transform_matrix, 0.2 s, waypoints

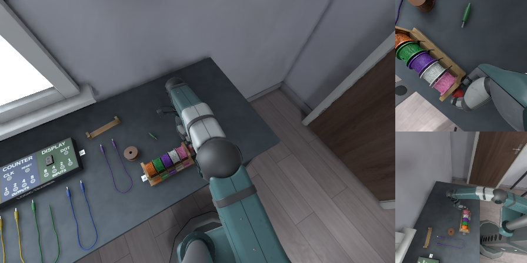R 21 508 52, 12 -93 -33, -11 32 -94, 12, tips 16 28 124, 15 65 125, 7 45 63. Base. Head 72 63. Camera -40 234 735, 14 43 -89, 95 -32 0
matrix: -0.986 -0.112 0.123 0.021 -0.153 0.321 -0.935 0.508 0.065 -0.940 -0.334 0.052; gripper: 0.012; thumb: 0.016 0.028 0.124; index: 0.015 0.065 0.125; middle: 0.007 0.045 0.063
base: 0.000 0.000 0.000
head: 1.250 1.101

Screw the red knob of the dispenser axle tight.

matrix: -0.986 -0.112 0.125 0.021 -0.155 0.316 -0.936 0.508 0.066 -0.942 -0.329 0.051; gripper: 0.015; thumb: 0.017 0.025 0.124; index: 0.016 0.068 0.125
head: 1.249 1.101
